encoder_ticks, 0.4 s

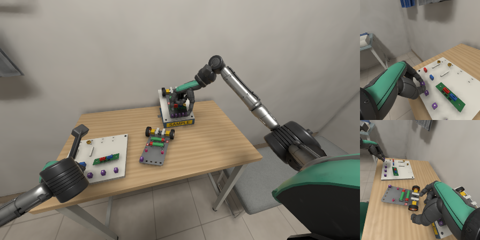R joints 53 46 -25 87 89 -88 -14, 523 -229 1034, -23 24 -94, 71 71 1, 37, tips 15 11 124, 15 83 126, 6 43 75, -10 40 66, -21 39 59. L joints 54 47 -70 130 13 -111 140, 458 169 940, 48 -15 -87, -38 -92 -5, 1, tips 15 -35 124, 16 -58 126, 7 -45 62, -10 -43 56, -22 -42 51. Torso joints 280. Base. Head -24 34. Camera 119 -36 1345, 70 -34 -63, -41 -91 4
2656,2577,1758,3042,3062,1045,1883,37,15,11,124,15,83,126,6,43,75,-10,40,66,-21,39,59,2661,2585,1256,3526,2198,782,3636,1,15,-35,124,16,-58,126,7,-45,62,-10,-43,56,-22,-42,51,280,0,0,2048,1775,2440

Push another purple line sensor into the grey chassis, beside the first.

2656,2577,1758,3042,3062,1045,1883,37,15,11,124,15,83,126,6,43,75,-10,41,66,-21,39,59,2600,2597,1272,3508,2127,785,3793,0,16,-45,121,18,-48,122,7,-45,62,-10,-42,56,-21,-42,51,280,0,0,2048,1776,2440
